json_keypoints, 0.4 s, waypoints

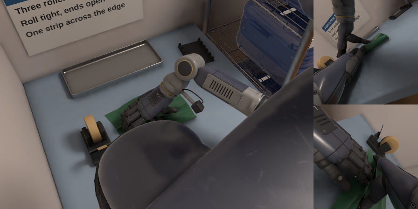R 470 53 847, 17 1 -98, -2 100 1, 96, tips 15 -37 106, 21 130 107, 4 131 108, -13 130 104, -30 124 85. L 379 39 809, 44 5 -90, -89 -9 -45, 29, tips 55 -104 74, 27 -143 97, 5 -154 102, -18 -145 97, -40 -123 85. Base. Camera -54 265 1643, 57 -25 -78, -44 -90 -3
{"right": {"points": [449.7, 51.4, 964.9, 471.6, -5.2, 846.2, 469.2, 110.8, 847.2], "thumb": [14.5, -36.6, 106.4], "index": [20.7, 130.0, 107.0], "middle": [4.2, 130.6, 108.0], "ring": [-12.8, 130.3, 104.5], "little": [-30.5, 124.1, 84.6]}, "left": {"points": [326.2, 33.6, 916.7, 357.4, 37.0, 798.3, 401.4, 41.3, 820.3], "thumb": [55.3, -104.1, 74.4], "index": [26.5, -143.3, 96.7], "middle": [4.6, -153.7, 101.6], "ring": [-17.5, -145.1, 97.1], "little": [-40.2, -123.0, 84.8]}, "base": [0.0, 0.0, 0.000]}

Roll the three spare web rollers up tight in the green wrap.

{"right": {"points": [450.3, 50.5, 963.8, 471.7, -5.5, 844.8, 469.9, 110.5, 846.4], "thumb": [16.5, -35.6, 106.4], "index": [20.8, 130.0, 107.0], "middle": [4.1, 129.7, 108.4], "ring": [-12.7, 130.4, 104.4], "little": [-30.7, 124.7, 84.3]}, "left": {"points": [327.9, 32.9, 917.2, 357.1, 35.9, 798.3, 401.7, 40.3, 819.7], "thumb": [55.3, -103.2, 74.6], "index": [26.3, -144.0, 96.2], "middle": [4.5, -153.6, 102.1], "ring": [-17.7, -143.5, 98.5], "little": [-40.0, -122.3, 85.7]}, "base": [-0.5, -0.3, 0.000]}
